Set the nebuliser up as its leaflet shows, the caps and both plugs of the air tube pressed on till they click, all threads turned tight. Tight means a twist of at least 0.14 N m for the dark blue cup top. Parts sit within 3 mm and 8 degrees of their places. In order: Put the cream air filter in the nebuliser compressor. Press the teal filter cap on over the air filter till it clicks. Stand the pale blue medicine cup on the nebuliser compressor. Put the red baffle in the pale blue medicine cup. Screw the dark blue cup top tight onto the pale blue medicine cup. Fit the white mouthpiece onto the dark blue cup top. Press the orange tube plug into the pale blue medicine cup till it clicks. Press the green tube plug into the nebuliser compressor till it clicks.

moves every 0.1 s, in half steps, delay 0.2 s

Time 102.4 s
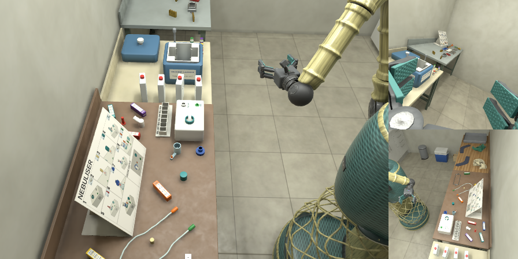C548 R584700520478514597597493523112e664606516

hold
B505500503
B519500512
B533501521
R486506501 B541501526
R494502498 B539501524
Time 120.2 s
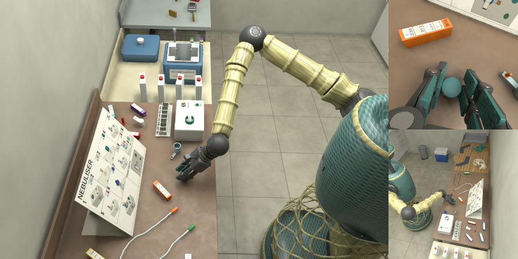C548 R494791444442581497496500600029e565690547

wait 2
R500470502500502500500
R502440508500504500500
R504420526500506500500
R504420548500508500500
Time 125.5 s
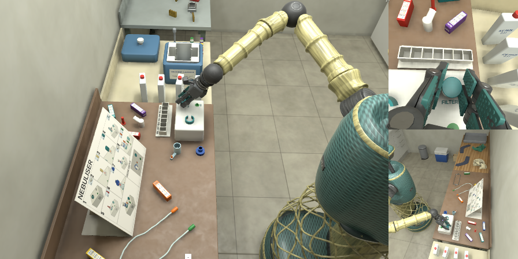C548 R492769534444581516527500596029e617688594

R498530500
R498530498
hold
hold
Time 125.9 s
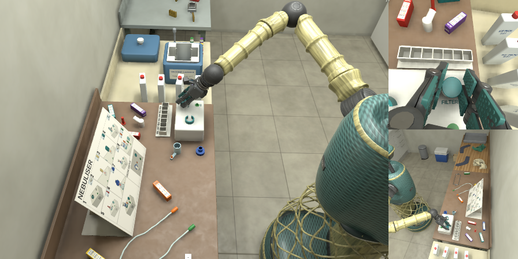C548 R493769534444581516527500596029e617689594

R498518500
R498508498
R498500498
R498494498
hold
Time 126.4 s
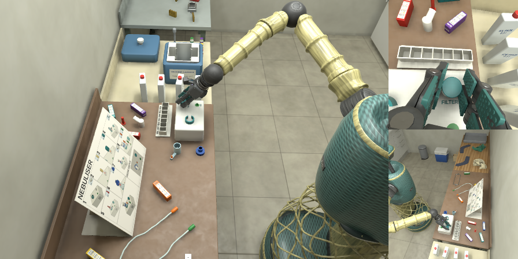C548 R492769534444581516527500596029e617688594

hold
R500496498
R500498498500500500515
hold
hold
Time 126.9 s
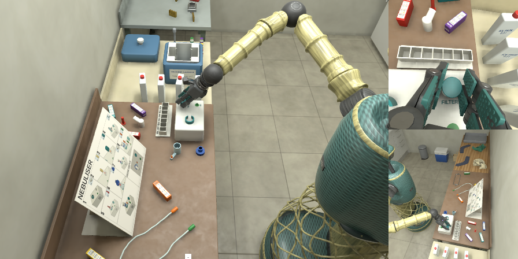C548 R492769534444581516527500596029e617688594

hold
hold
hold
R500470496500490500500
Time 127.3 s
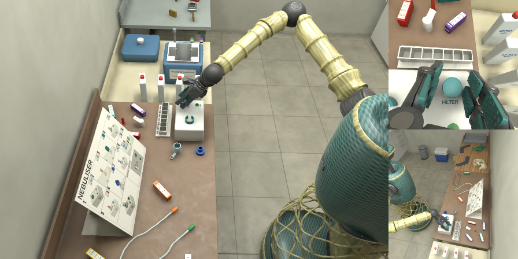C548 R492769534444581516527500596044e617688594

R500442490500476498503e524490508
R500426474500460496503e526488508
R494428452500448494504e514486502
R490450426500440494500
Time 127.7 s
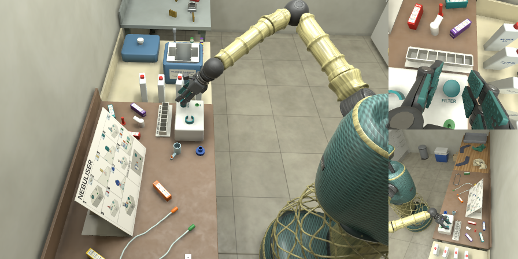C548 R492758531444582506510500599047e621686595

R487478408500438494504
R487500400502438494500
R487514396502440494503
R487520394502440496500
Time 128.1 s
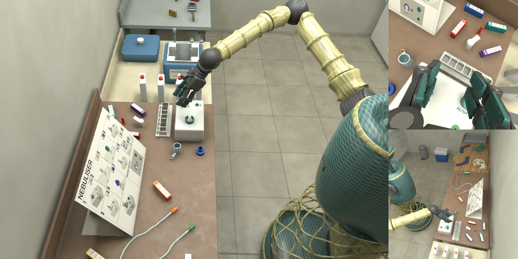C548 R490752513451585482465499594052e615685592

R489522394502440496503
R491532398504438496500
R489546408504438496500e424548462
R492566428504442496500
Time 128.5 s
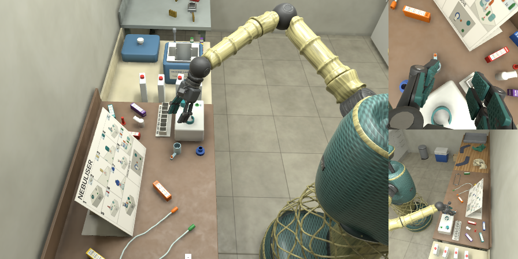C548 R487757490466587465427499568058e600689584

R494580452504450498500
R498570474502464500500
R502550490500478500500
R502526498500490500500
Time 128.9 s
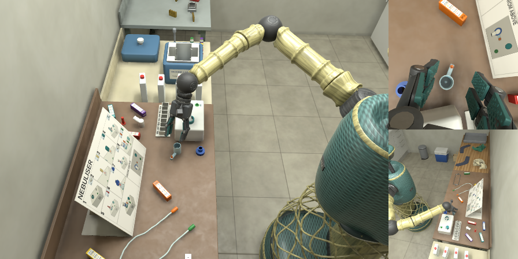C548 R486772479483589458407500537058e588700578

hold
hold
R500500500
hold
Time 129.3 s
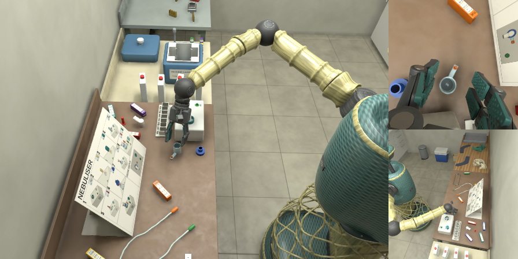C548 R486775478485589457406500533058e587703578

hold
R500500500
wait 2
R504526498
R506552496
R504556498
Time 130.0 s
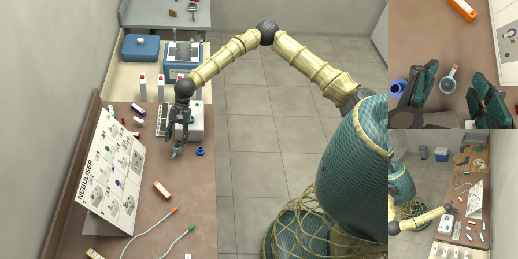C548 R486776479485589457406500533058e587703578

R500540498
R500520498
R500506498
hold
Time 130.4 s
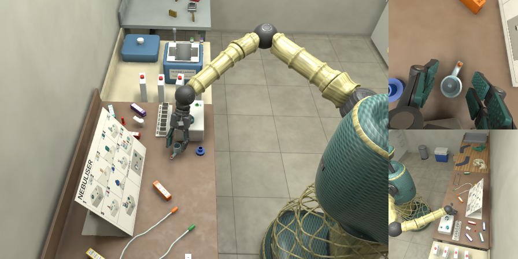C548 R487786478485589457406500533058e586707578

R500500500500500500467
R500498500
hold
hold
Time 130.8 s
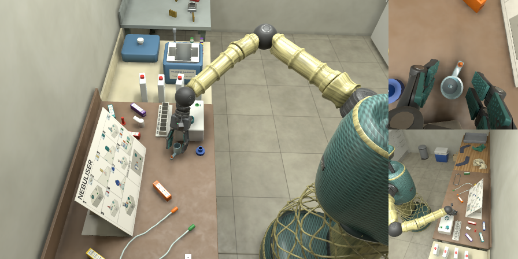C548 R487787478485589457406500533048e585707578

hold
hold
hold
R500500498500500500490
hold
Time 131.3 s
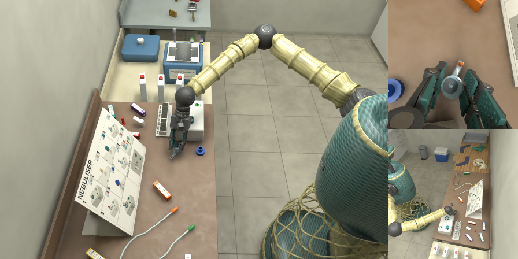C548 R487787478485589457406500533032e585707578

hold
hold
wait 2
R500472500500524500500
R500444502500548500500
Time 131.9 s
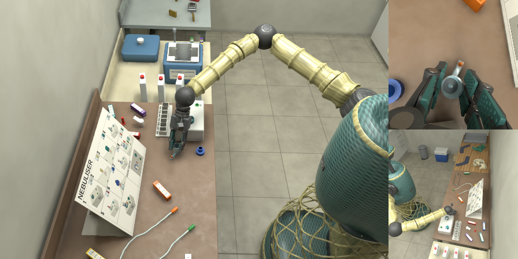C548 R487787478485589457406500533032e585707578

R504432504502560500500
R504436508502566500500
R504442512500568500500e522422490
R508450518500568498500
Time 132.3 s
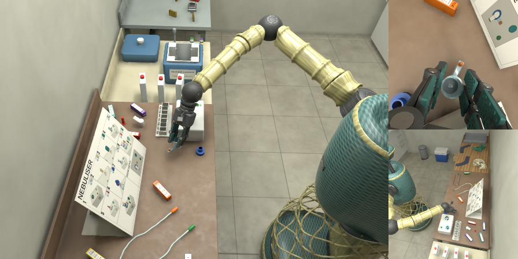C548 R487774479468589467428500569032e590691577

R510456522500570498500
R512458524500574500500
R514462528500578500500
R516466534500580498500e504448472
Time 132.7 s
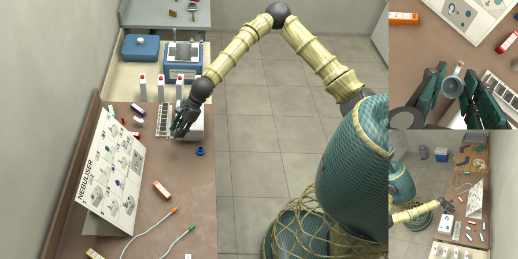C548 R489764484456589488473500596032e594676574

R518470540500582498500e498454468
R520474542500586498500e494454464
R522478542500586498500e490458460
R522484540502586498500e484466458
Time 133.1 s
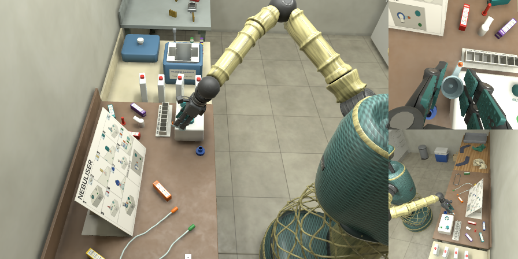C548 R493757493457589515534501594032e595665567

R520488540502586498500
R520498536500586498500
R518506530500582498500
R512516520500566496500
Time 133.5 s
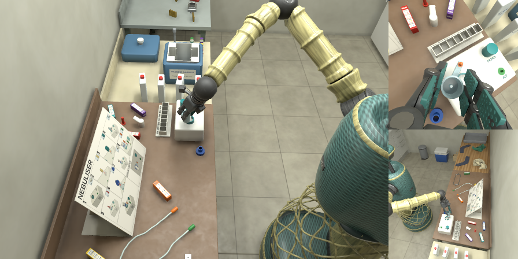C548 R497754502474589538584501554032e592659559

R506524508500548498500
R504520502500528498500
hold
hold
